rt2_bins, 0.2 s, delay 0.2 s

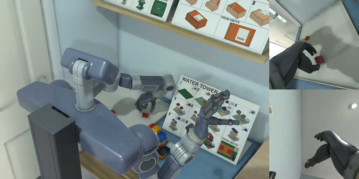R 294 -415 530, 53 -74 42, -13 41 90, 96, tips 15 -12 123, 21 106 124, 4 106 125, -13 107 122, -28 104 102. L 586 159 49, 0 0 -100, 41 -91 0, 41, tips 15 -19 124, 24 -75 125, 7 -75 125, -10 -40 66, -21 -40 59. Base. Camera -584 -744 1229, 62 53 -58, 65 -76 1

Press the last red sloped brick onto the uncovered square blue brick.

0 128 128 128 128 128 128 0 128 128 128 128 128 128 128 128 128 128 128 128 128 128 128 128 128 120 128 128 128 152 128 126 128 128 130 128 128 130 128 128 128 128 128 128 128 128 128 128
